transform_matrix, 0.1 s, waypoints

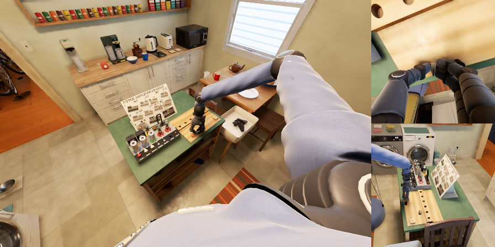R 727 -296 882, 0 0 -100, 4 -100 0, 8, tips 0 -16 177, 15 15 179, -15 14 178. Base. Head -17 49. Camera 148 -15 1720, 62 -20 -76, -29 -96 1
matrix: 0.999 0.043 0.000 0.727 0.043 -0.999 -0.002 -0.296 0.000 0.002 -1.000 0.882; gripper: 0.008; thumb: 0.000 -0.016 0.177; index: 0.015 0.015 0.179; middle: -0.015 0.014 0.178
base: 0.000 0.000 0.000
head: -0.294 0.847

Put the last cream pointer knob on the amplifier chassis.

matrix: 0.999 0.033 -0.006 0.727 0.033 -0.999 0.003 -0.296 -0.006 -0.003 -1.000 0.885; gripper: 0.000; thumb: 0.000 -0.008 0.174; index: 0.015 0.009 0.177; middle: -0.015 0.010 0.176
head: -0.290 0.846
